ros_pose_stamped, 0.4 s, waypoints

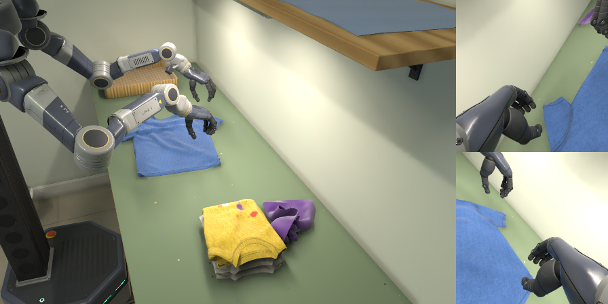R 602 -123 890, 10 5 -99, 92 38 12, 36, tips 15 21 125, 21 72 126, 4 72 126, -13 73 122, -28 75 109. L 678 148 889, 15 -4 -99, -89 44 -15, 34, tips 15 -22 124, 21 -71 125, 4 -72 125, -13 -72 122, -28 -73 110. Base. Camera 370 -1225 1563, 24 79 -56, 96 -28 1
right_pose: {position: {x: 0.6016, y: -0.1234, z: 0.8903}, orientation: {x: 0.554, y: 0.831, z: 0.049, w: 0.030}}
right_gripper: {position: 0.0362}
right_thumb: {thumb_x: 0.0149, thumb_y: 0.0210, thumb_z: 0.1245}
right_index: {index_x: 0.0209, index_y: 0.0721, index_z: 0.1257}
right_middle: {middle_x: 0.0037, middle_y: 0.0723, middle_z: 0.1256}
right_ring: {ring_x: -0.0128, ring_y: 0.0729, ring_z: 0.1215}
right_little: {little_x: -0.0278, little_y: 0.0746, little_z: 0.1094}
left_pose: {position: {x: 0.6784, y: 0.1476, z: 0.8894}, orientation: {x: -0.528, y: 0.846, z: -0.057, w: 0.053}}
left_gripper: {position: 0.0341}
left_thumb: {thumb_x: 0.0151, thumb_y: -0.0223, thumb_z: 0.1245}
left_index: {index_x: 0.0212, index_y: -0.0711, index_z: 0.1250}
left_middle: {middle_x: 0.0036, middle_y: -0.0716, middle_z: 0.1251}
left_ring: {ring_x: -0.0128, ring_y: -0.0720, ring_z: 0.1216}
left_little: {little_x: -0.0278, little_y: -0.0734, little_z: 0.1096}
base: {forward: 0.0000, left: 0.0000, turn_left: 0.000}

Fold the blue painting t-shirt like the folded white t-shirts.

right_pose: {position: {x: 0.6549, y: -0.1620, z: 0.8388}, orientation: {x: 0.638, y: 0.770, z: 0.020, w: 0.014}}
right_thumb: {thumb_x: 0.0150, thumb_y: 0.0209, thumb_z: 0.1245}
right_index: {index_x: 0.0209, index_y: 0.0722, index_z: 0.1257}
right_middle: {middle_x: 0.0037, middle_y: 0.0724, middle_z: 0.1255}
right_ring: {ring_x: -0.0127, ring_y: 0.0730, ring_z: 0.1215}
right_little: {little_x: -0.0278, little_y: 0.0747, little_z: 0.1094}
left_pose: {position: {x: 0.7304, y: 0.1104, z: 0.8382}, orientation: {x: -0.482, y: 0.874, z: -0.007, w: 0.067}}
left_thumb: {thumb_x: 0.0152, thumb_y: -0.0221, thumb_z: 0.1245}
left_index: {index_x: 0.0211, index_y: -0.0712, index_z: 0.1249}
left_middle: {middle_x: 0.0037, middle_y: -0.0717, middle_z: 0.1251}
left_ring: {ring_x: -0.0128, ring_y: -0.0721, ring_z: 0.1216}
left_little: {little_x: -0.0278, little_y: -0.0735, little_z: 0.1096}
base: {forward: 0.0000, left: 0.0001, turn_left: 0.000}
